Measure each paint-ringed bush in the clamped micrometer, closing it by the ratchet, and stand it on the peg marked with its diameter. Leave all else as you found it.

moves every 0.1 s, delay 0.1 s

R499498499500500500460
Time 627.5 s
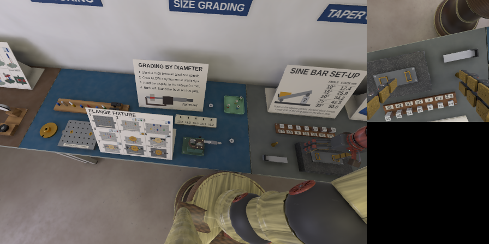C566 R657692294500600499404500527132e596545260

R494499504500497500460
R487501511500493500460
R480503517500490500500
R477504520500489500500
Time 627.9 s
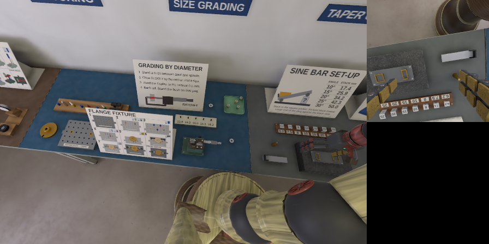C566 R654693297500600499402500520132e595545261

R473505523501486500500
R469506528501483500460
R466507532501481500460
R464507533501481500460
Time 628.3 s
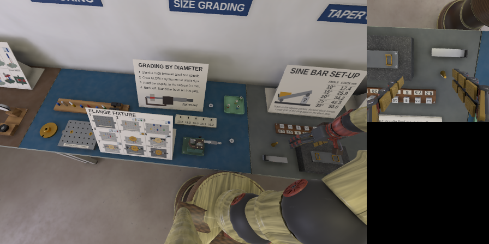C566 R643696307500600499400500499105e591545266

R463507533501481501460
R463507532501481501460
R464507532501480501460
R464507532501480500460
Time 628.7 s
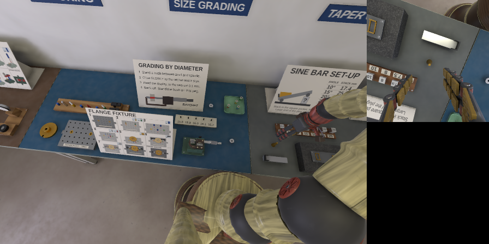C566 R628699321500600499404500471068e586546273

R464507533501481500462
R464507533501481501500
R464507533501480501500
R465507533501480501500
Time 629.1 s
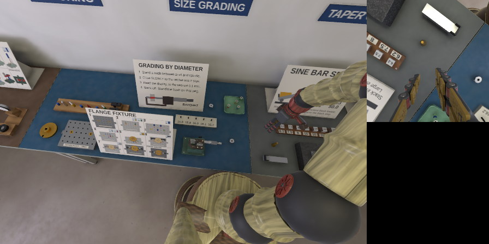C566 R614703334500600499416500446032e581549282

R464507533501481501500
R465507533501481500500
R465507533501480500500
R465507533501480501500
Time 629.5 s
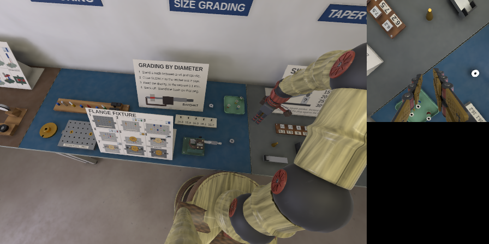C566 R599707348501600499435500424025e574552290

R465507533501480501500
R465507533501481501500
R465507533501481501500
R465507533501481501500
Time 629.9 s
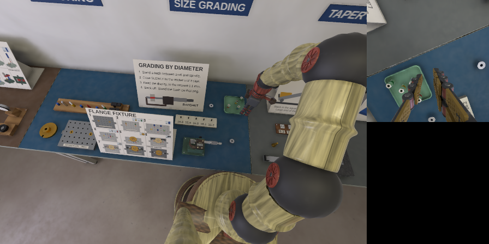C566 R585710362501600499458499409025e568557299

R469506529501482501500
R474505524501485501500
R479503520501487501500
R481502517501489501500
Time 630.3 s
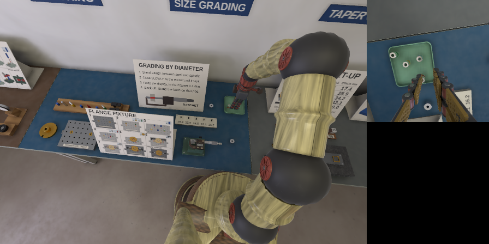C566 R572713373500600499481499402025e562562307

R487501512501492500500
R494500505
hold
hold
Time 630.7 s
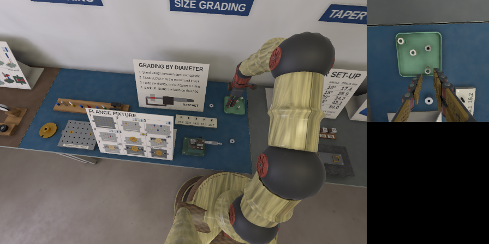C566 R568714378501600499491500400025e559565310

hold
R501499499
R501499499
R502498498
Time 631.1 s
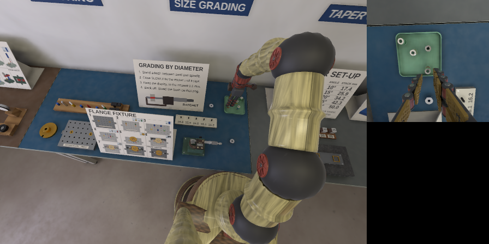C566 R568714378500600500491500400025e559565310

hold
hold
hold
hold
R502504499
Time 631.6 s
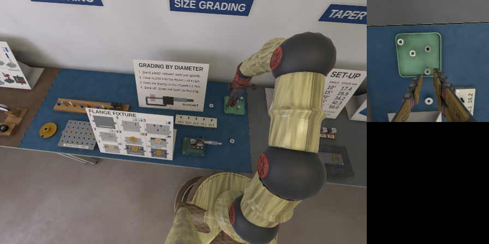C566 R568714377500600500491500400025e559564310

R504510499
R504515499
R502515499501500500474
R501512498
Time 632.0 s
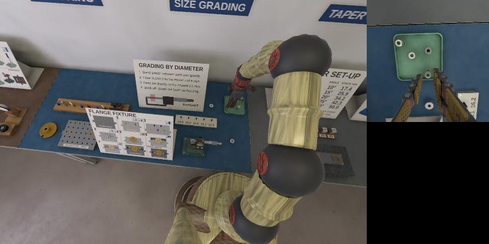C566 R569719378500600500491500400025e560567312

R500507499
R500502499
hold
hold
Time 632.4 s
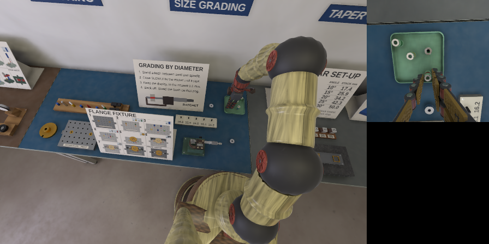C566 R569723377500600500491500400016e560570313

R501498499
hold
hold
hold
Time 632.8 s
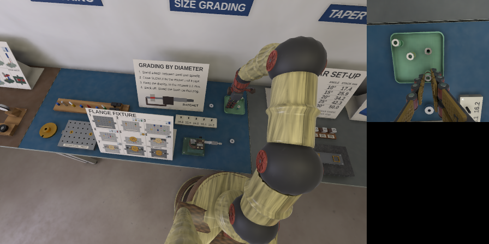C566 R569723377500600500491500400014e560570313

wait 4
R500497499
hold
hold
hold
R501489498
R500478498
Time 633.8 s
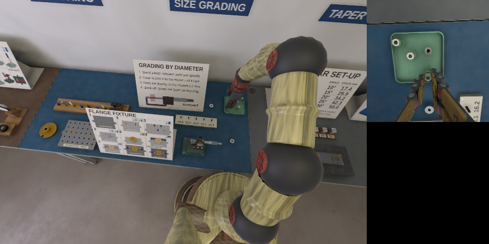C566 R569722377500600500491500400014e560569313

R498463497
R494456491499500501500
R483461481498500501500
R472474468497500501500
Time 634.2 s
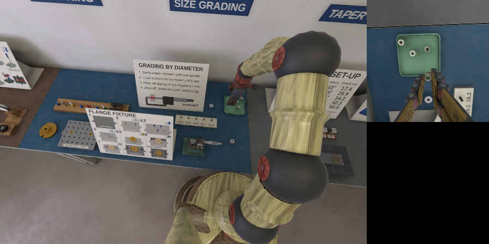C566 R568710376500600501491501400014e558561306

R464485460497500500500
R462487459497500500500
R462488458496500501500
R462489458496500501500
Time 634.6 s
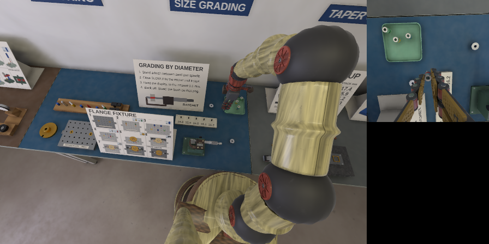C566 R555702362501600498491498400014e551551296

R462489457496500501500
R462489457496500501500
R461490458496500502500
R461491458496500502500
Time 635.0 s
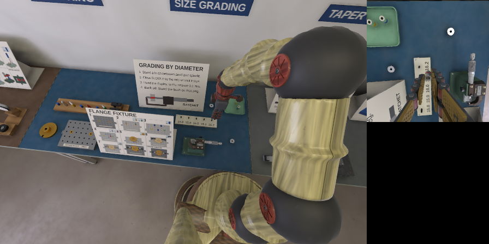C566 R539697345500600493491493401014e544545286

R461493457496500501500
R461495457497500501500
R462497457497500502500
R464498460497500502500
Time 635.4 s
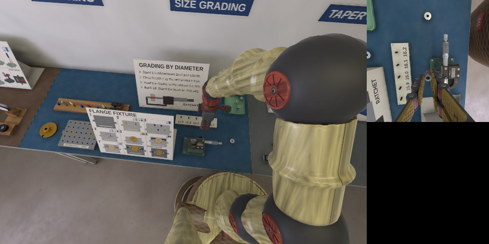C566 R523695328500599489491490401014e537540276

R472501469497500502500
R482502479497500501500
R492502489
hold
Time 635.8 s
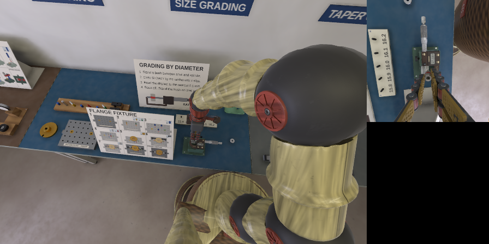C566 R512695316499599486491486401014e533539272

hold
hold
R500505500
R500511501
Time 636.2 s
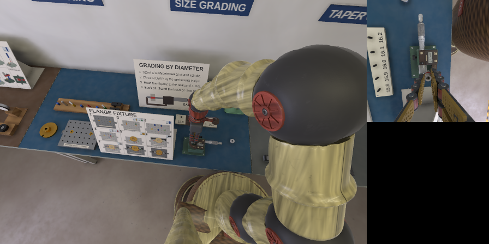C566 R511696315499599485491485402014e533539272

R500513501
R500510501
R501509501
R502508501
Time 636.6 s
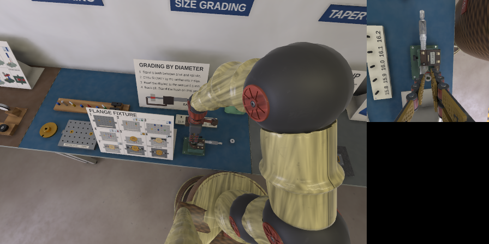C566 R511701315499599485491485402014e531542276

R502506502
R501504503
R501502503
R501501503
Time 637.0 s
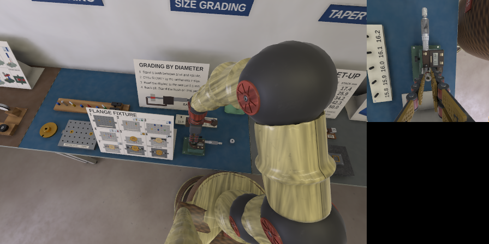C566 R511705317499599485491485402014e530544279

R501500501
hold
R500499499
hold
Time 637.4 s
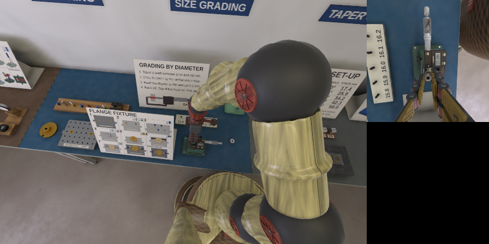C566 R511705318499599485491485402014e530545280

hold
hold
R501499496509501499500
R501499492515502498512
R500497492513502499500
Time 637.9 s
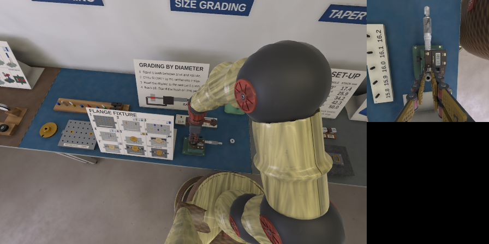C566 R511706317499599489490489401014e530544278

hold
hold
hold
hold
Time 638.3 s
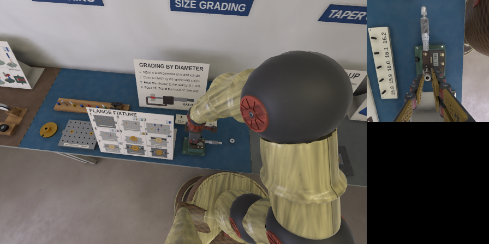C566 R511705316500600500489500401022e530542273

hold
hold
hold
R505491499
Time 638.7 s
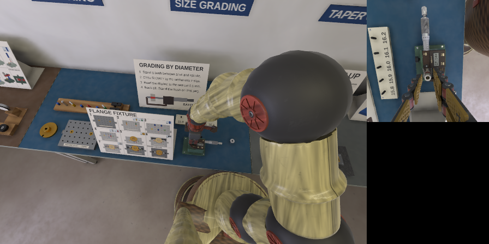C566 R511705316500600500489500401026e530542273

R512483498
R529485496
R547493492
R558498491e524496497
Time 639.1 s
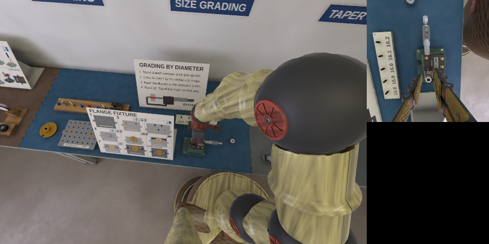C566 R516701315500600500489500401026e535539269

R560499492e524496498
R558500492e522498499
R552504492e520501502
R536510494501500498500e513506510
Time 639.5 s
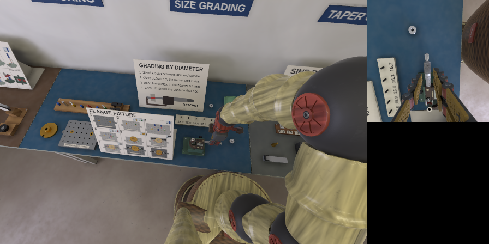C566 R539702313498600500489499401026e545538267

R519516496e506510518
R507512498e501509515
R502505499e500505508
Re499502502
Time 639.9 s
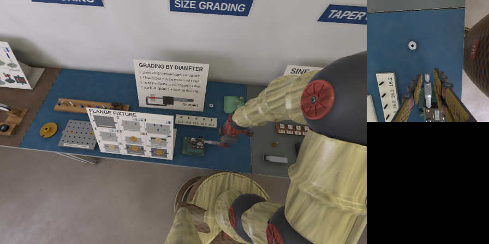C566 R549707311499600500489500401026e548540271

hold
hold
hold
R502505497
